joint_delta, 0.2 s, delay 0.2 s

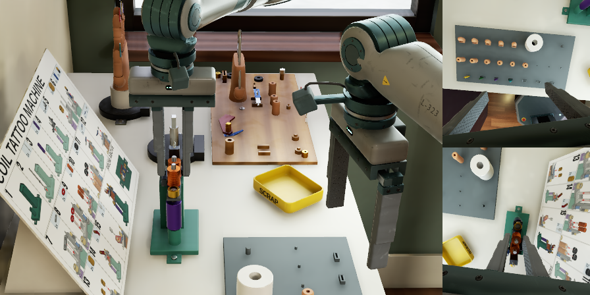R joints 75 14 -72 69 71 -97 -25, 722 -70 143, 0 0 -100, 97 -23 0, 29. L joints 73 42 -73 118 81 -101 73, 528 196 178, 0 0 -100, 0 -100 0, 128. Torso joints 755. Base. Camera 914 925 767, -23 -83 -50, -97 25 1

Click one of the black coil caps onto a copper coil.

R522523518543521461517500
